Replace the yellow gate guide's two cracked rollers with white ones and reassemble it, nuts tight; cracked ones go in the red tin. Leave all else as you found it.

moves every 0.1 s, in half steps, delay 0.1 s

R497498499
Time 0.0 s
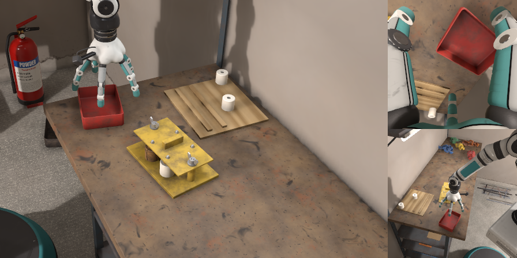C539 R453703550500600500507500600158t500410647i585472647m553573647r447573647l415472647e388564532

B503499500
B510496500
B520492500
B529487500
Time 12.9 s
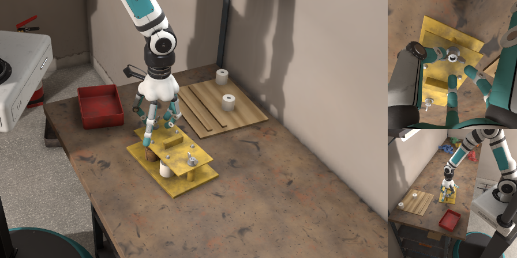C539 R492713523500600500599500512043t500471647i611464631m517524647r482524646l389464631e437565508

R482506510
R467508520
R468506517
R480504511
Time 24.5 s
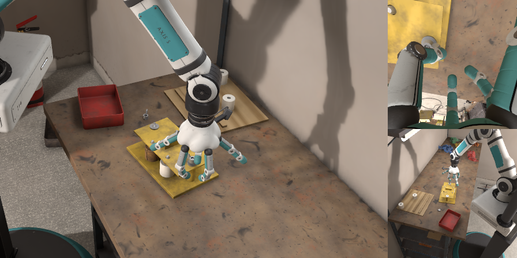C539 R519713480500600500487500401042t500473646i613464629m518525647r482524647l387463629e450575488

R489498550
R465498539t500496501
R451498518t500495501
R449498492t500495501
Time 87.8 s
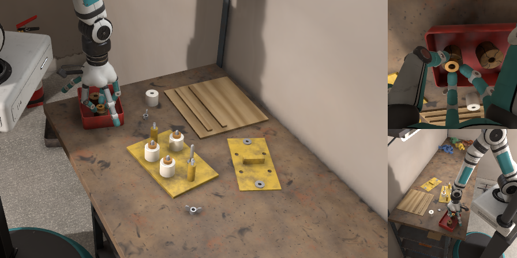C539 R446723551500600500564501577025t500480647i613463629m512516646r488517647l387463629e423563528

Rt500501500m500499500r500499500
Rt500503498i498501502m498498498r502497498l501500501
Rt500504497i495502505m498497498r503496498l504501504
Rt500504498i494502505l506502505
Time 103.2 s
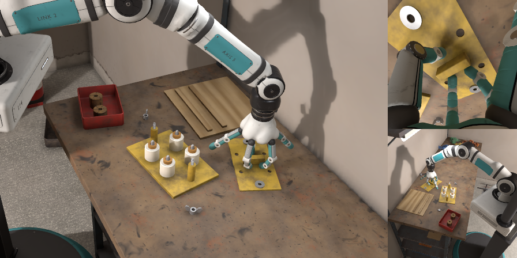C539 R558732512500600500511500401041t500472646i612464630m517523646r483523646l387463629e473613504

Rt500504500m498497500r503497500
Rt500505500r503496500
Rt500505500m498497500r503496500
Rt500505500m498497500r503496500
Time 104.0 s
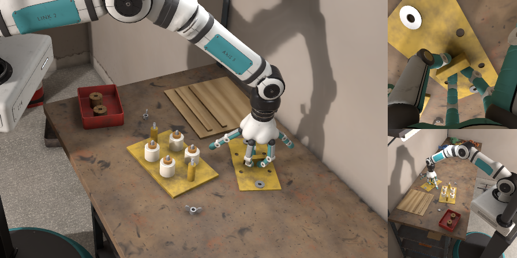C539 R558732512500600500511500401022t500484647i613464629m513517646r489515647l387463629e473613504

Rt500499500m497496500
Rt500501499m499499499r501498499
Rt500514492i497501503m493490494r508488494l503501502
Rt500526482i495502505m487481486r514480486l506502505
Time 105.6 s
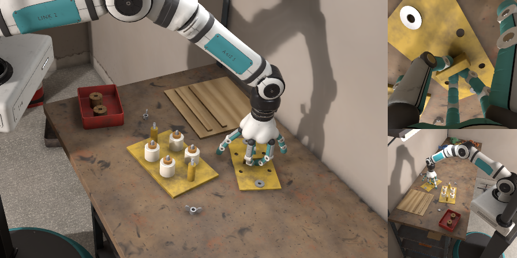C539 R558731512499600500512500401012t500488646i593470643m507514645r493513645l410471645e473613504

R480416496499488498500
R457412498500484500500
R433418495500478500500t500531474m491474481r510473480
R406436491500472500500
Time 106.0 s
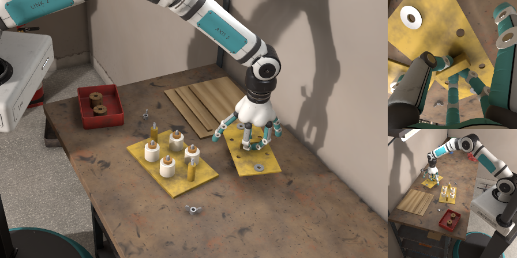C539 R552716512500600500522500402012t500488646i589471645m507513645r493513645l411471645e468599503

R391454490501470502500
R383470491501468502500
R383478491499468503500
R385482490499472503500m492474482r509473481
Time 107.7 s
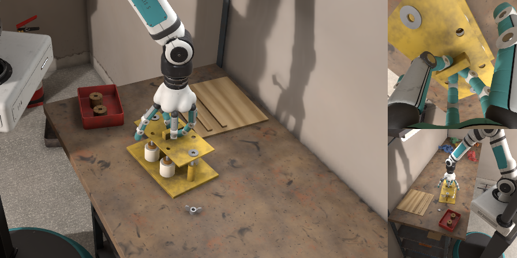C539 R502708507500600500560500420012t500488646i589471645m508513645r492513646l411471645e439565501

R508512487
R504522492m495474483r506472481
R499524496
R497522497
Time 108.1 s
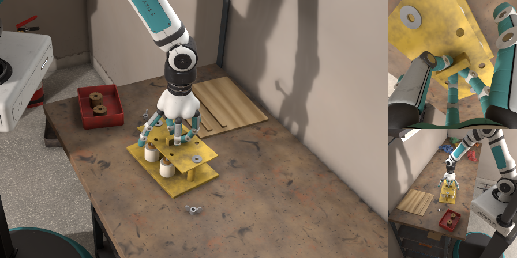C539 R504712505500600500560500420012t500488646i589471645m508513645r492513646l411471645e442568500

R497526497m496474484r505473482
R497528497t500531475m485478481r515477480
hold
hold
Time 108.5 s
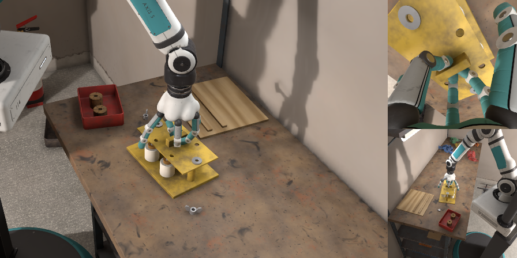C539 R504713505500600500560500420012t500488645i589471645m507513644r494513645l411471645e443569500

R497526497
R497524497
R497514497
R497502497
R497490497
R497478497
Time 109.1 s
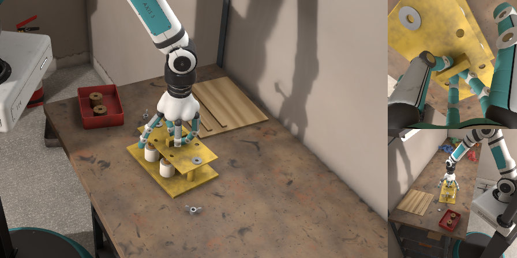C539 R504712505500600500560500420012t500488645i589471645m506514644r494514645l411471645e443568500

R492472503
R487474511
R484482516
R486488515
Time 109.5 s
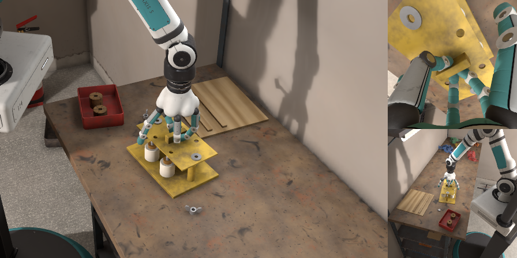C539 R503709506500600500560500420012t500488645i589471645m506514645r494514645l411471645e440566500

hold
hold
hold
hold
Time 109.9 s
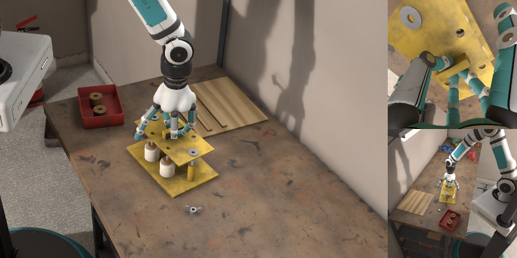C539 R501709508500600500560500420012t500488645i589471645m506514645r494514645l411471645e439565501

R496504499
R496514499
R497522499
R499522498
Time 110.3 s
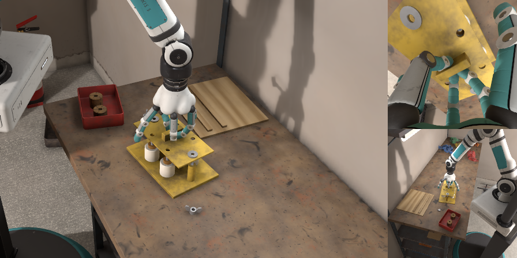C539 R501711508500600500560500420012t500488645i589471645m506514645r494514645l411471645e440566501

R497520499
R497514499
R497504499
hold
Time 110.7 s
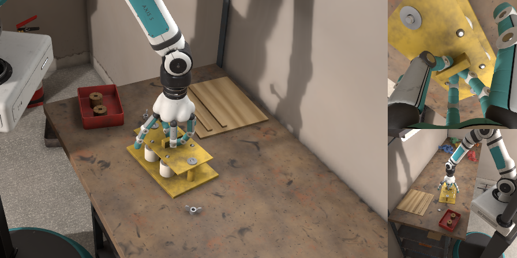C539 R501717508500600500560500420012t500488645i589471645m506514645r494514645l411471645e444569502

hold
R499498498t500517489m493487492r508487491
Rt500501500m500499500r500499500
Rt500499500m500501500r500501500
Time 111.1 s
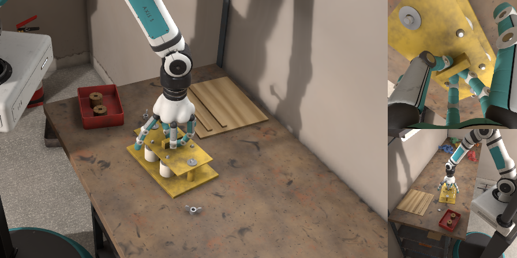C539 R501717508500600500560500420013t500488645i589471645m506514645r493514645l411471645e445570502

Rm500500499
Rt500500499m500500499r500500499
Rt500500499m501500499r500500499
Rt500496499i502500499m503503500r497503500l498499499
Rt500492500i511497494m505504501r495504501l488496494
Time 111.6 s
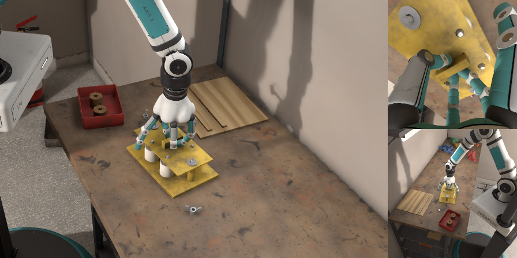C539 R501717508500600500560500420019t500484645i590471645m508516645r492516645l411471645e444570502

Rt500492501i516495491m505504502r494504501l484495491
Rt500496501i513496492m503501501r497501501l485495490
R497486499t500499501i511496492m502500501l490497492
R497466499i509497493l492497493
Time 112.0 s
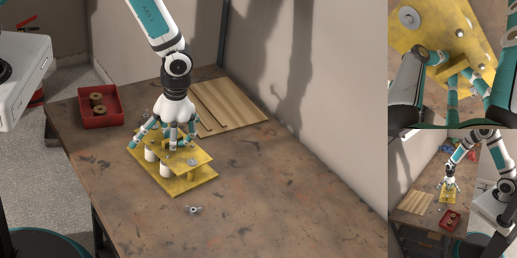C539 R501717508500600500560500420030t500477646i604466636m513519646r487519646l395466636e445570502

R501448485500506500500i507498494l494498495
R511438458500516500500r499500500
R524446427500528500500l498500498
R535468402500538500500i503499497
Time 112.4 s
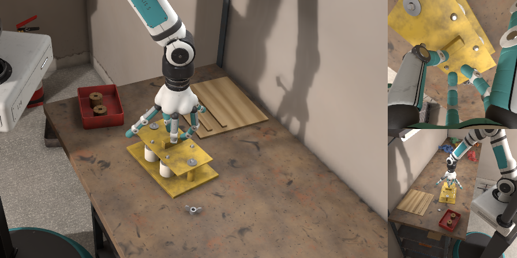C539 R503706503500600500554500416030t500477647i610464632m513519647r487519646l387463629e439565499

R538492388500546500500l499500499
R539504384500552500500l497499497
R536518389498552501500
R531540399498550501500
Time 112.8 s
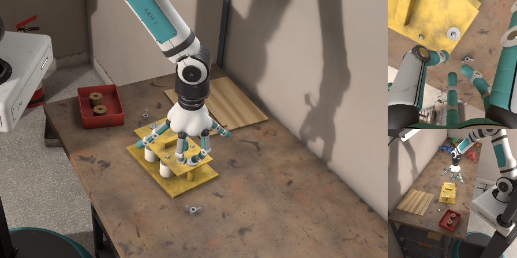C539 R513705476500600501516501401030t500477647i611464631m513519647r486519646l389464631e443569487

R525558422499542498500
R515568451499532498500
R506564475497522499500
R501550491497514499500
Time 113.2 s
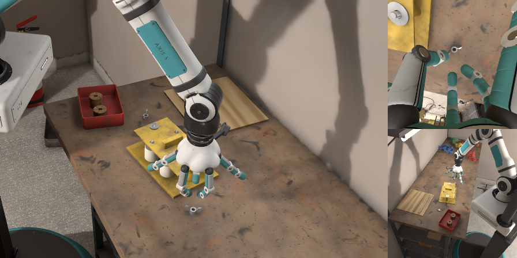C539 R517717465499600501492501400030t500477647i611464631m513519647r486519646l389464631e450577480

R499530498
R497512499500502500500
hold
hold
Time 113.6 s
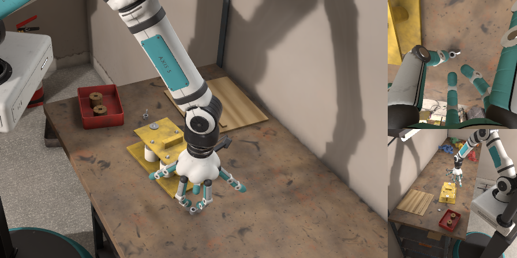C539 R517723464500600500488500401030t500477647i611464631m513519647r486519646l389464631e454581479

hold
R498498501
hold
R498500501
R498500501
hold
R498498501
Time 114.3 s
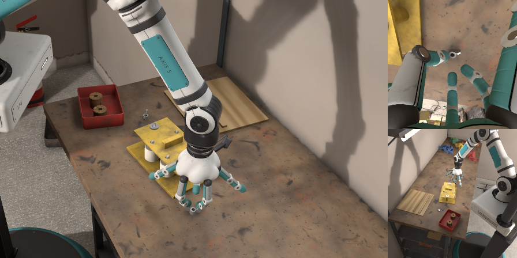C539 R517723464500600500488500401030t500477647i611464631m513519647r486519646l389464631e455581479

hold
R497502499
R497520499
R497540499500502500500
R497548499
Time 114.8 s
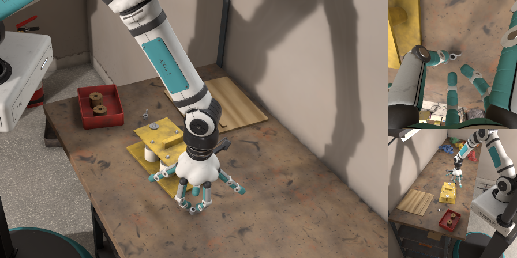C539 R517726464499600500488500401030t500477647i611464631m513519647r486519646l389464631e455582479

R499542498
R499522498
R497506499
hold
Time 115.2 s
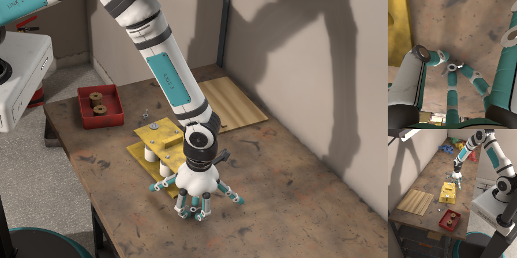C539 R517734464499600500487500401030t500477646i611464631m513519647r486519646l389464631e459588478

hold
Rt500503500i501499499m498497500r502498500l498499498
Rt500505500m497496500r503496500
hold
Rt500505500i501500499m497496500r503496500
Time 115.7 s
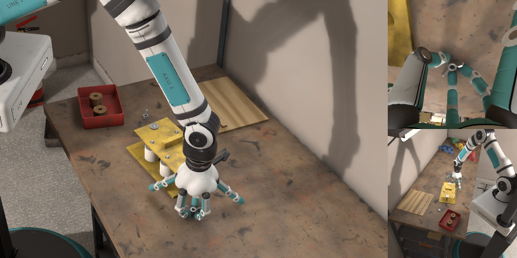C539 R517734464500600500487500401024t500481647i612463630m512516647r488517647l388464630e459588478

Rt500505500m497496500r503496500
Rt500505500m497496500r503496500
Rt500505500m497496500r503496500
Rt500500499m498498500r500499500
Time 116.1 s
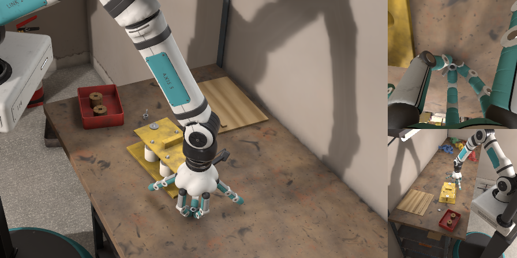C539 R517733464500600500487500401014t500486647i611464631m509512647r491513647l387463629e459588478

Rt500508495i501500499m495494496r505494496l501500501
Rt500517489i498501502m491488490r509487490l504501503
Rt500523485i495502504m488483486r513483486l507502506
Ri493502505m489484487r512484487l506502505
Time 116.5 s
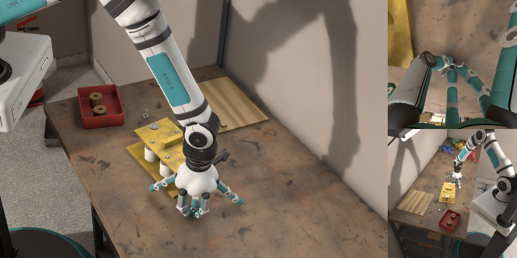C539 R517734464499600500487500401010t500488646i609465633m508511646r492511646l390464632e459588478

Rt500521486i494502505m489485488l506502505
Ri494502504l506502505
Ri494502504r511484488l506502504
Ri495502503l505502504
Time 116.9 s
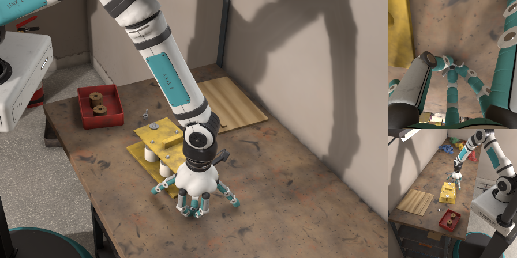C539 R517734464499600500487500401010t500488646i601467639m508510646r492511646l397466638e459588478

Ri494502504
R498488501499494498500i494502504l503501502
R498472501499482498500l500500499
R498454501500460500500
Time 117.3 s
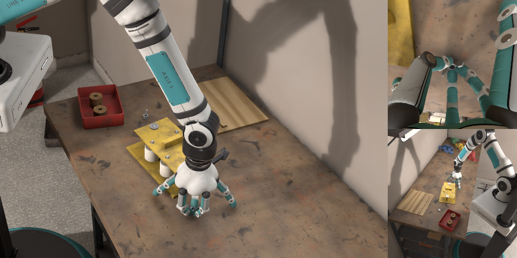C539 R517732464500600500491500400010t500488646i594470643m508510646r492511646l402468641e459587478

R499444503500436500500i500500499l502501501
R499440504500416500500i501500499l506502504
R498442507501404502500i499500500l507502504
R497446511501398502500i497501501l504501502
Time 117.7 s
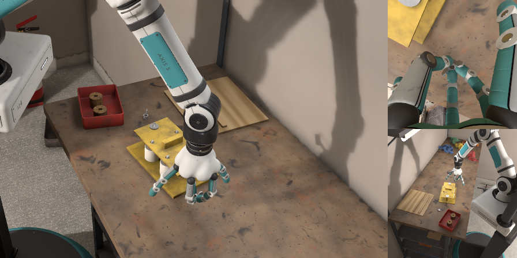C539 R517721465500600500540500409010t500488646i593470643m508510646r492511646l405469643e454580480

R497450516500398500500
R497454522500398500500i497501501l502501501
R497460528500398500500
R497468535500398500500
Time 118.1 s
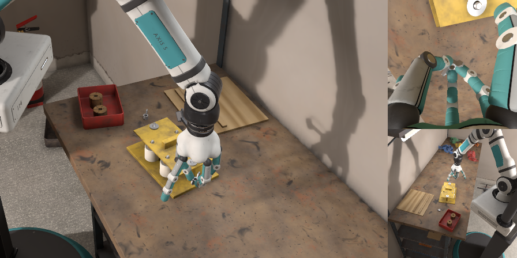C539 R516710470500600500596500471010t500488646i589471645m508510646r492511646l409471645e447573484

R495478542501398502500
R493488547501398502500
R494498551500402500500
R496502550500412500500
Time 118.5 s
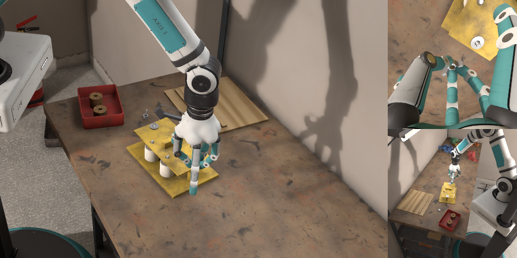C539 R516707478500600500593500536010t500488646i589471645m508510646r492511646l410471645e446571487

R495502548502424499500
R493500542502440499500
R494500534500456500500
R498500524500472500500
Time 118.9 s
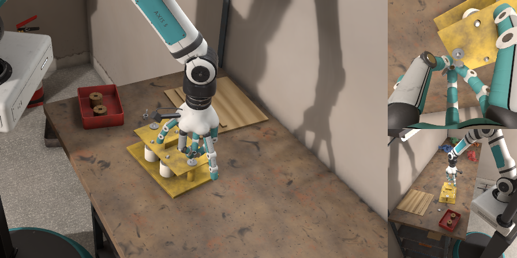C539 R515708488500600500563500577010t500488646i589471645m508510646r492511646l410471645e445570492

hold
R498498501
hold
hold
hold
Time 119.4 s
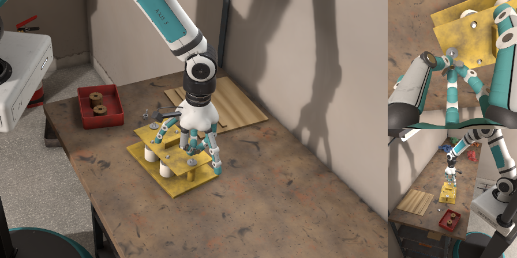C539 R515708491500600500557500582010t500488646i589471645m508510646r492511646l410471645e446570493

hold
R497498497
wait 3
R499508498
R499518496
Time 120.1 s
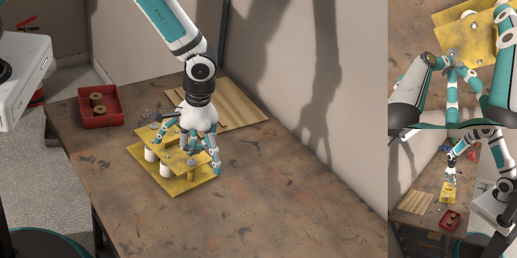C539 R515708491500600500557500582010t500488646i589471645m508510646r492511646l410471645e445570493

R497524497
R497522499
R497520499
R497514499
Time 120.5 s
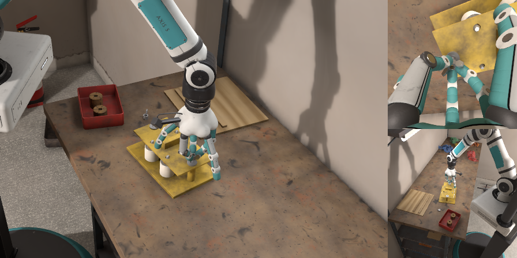C539 R515713490500600500557500582010t500488646i589471645m508510646r492511646l410471645e448573493

R497508499
hold
hold
Rt500511494m494492495r506492495
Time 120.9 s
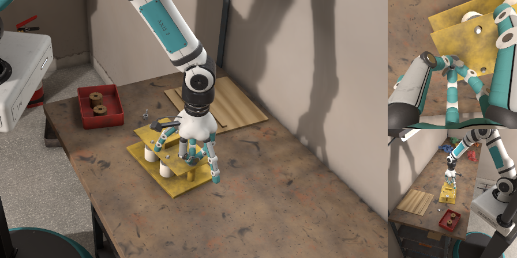C539 R515715490500600500557500582011t500487646i589471645m508511646r492511646l410471645e449574493

Rt500499500m500499500r500499500
Rm500501500r500501500
Rr499501500
Rt500500499m500501499
Rt500499500i502499499r499501500l499500499
Rt500495500i503499499m503504500r497504500l497499499
Rt500490500i513496493m506508500r495507500l488496493
Rt500488500i516495490m507510500r493509500l487496492
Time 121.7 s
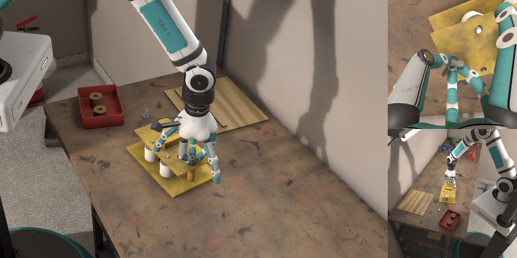C539 R515715490500600500557500582019t500482646i592470644m510514646r489514646l407470644e449574493

Rt500490500i515495490m506509500r494509500l485495489
Ri511496492m504506501
Ri507497494l492497493
Ri504499496l495498496
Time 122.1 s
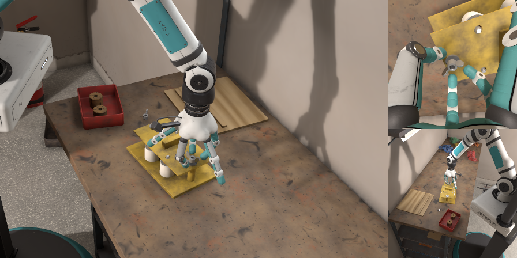C539 R515715490500600500557500582042t500471646i610464632m517523646r483524646l392465633e449574493

R497496499
R497494499i504499496
R497494499i504499496l499500499
R495492510500502500500
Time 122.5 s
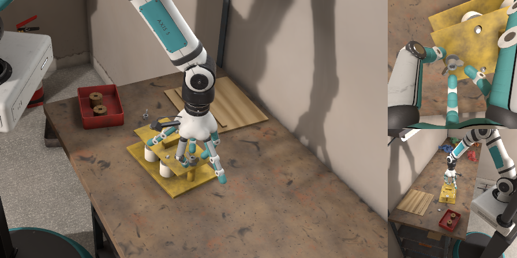C539 R515714490500600500557500582044t500471646i609465633m518524647r483524646l388463630e449573493

R488488534500506500500
R496488550500510500500
R512492549500512500500
R530498534500512500500
